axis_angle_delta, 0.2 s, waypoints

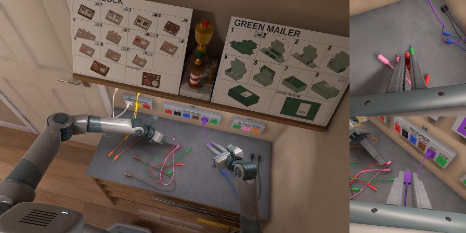R 615 -360 210, 60 51 -62, 64 -77 -1, 17. L 658 -181 67, 16 -74 -66, -53 -62 57, 11. Base. Camera 81 -250 1285, 52 8 -85, 21 -98 4

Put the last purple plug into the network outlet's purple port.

right position: 2.9 -0.4 2.5; rotation: 0.00 0.01 -1.00 12.0; gripper: 0.0
left position: 0.0 0.0 0.0; gripper: 0.0
base: 0.0 0.0 0.0
